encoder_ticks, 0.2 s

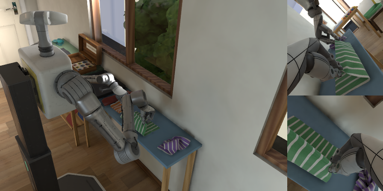R joints 18 32 -41 121 17 -94 49, 517 -177 89, -20 -4 -98, 98 7 -20, 0, tips 17 43 136, 27 54 136, 7 56 137, -11 47 60. L joints 19 35 -42 115 64 -47 -41, 517 28 88, 23 -34 -91, -5 93 -36, 0, tips 17 -43 136, 26 -52 135, 7 -55 137, -11 -46 60. Torso joints 812. Base. Camera -283 -1148 1137, 52 65 -56, 79 -61 3
2252,2406,1586,3424,2239,983,2601,0,17,43,136,27,54,136,7,56,137,-11,47,60,2269,2443,1565,3361,2772,1518,1579,0,17,-43,136,26,-52,135,7,-55,137,-11,-46,60,812,0,0,2048

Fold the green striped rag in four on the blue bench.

2290,2392,1600,3358,2288,974,2590,0,19,60,130,24,46,133,6,47,132,-11,46,60,2315,2436,1570,3289,2871,1507,1527,0,19,-58,130,24,-47,133,6,-46,132,-11,-46,60,812,0,0,2048
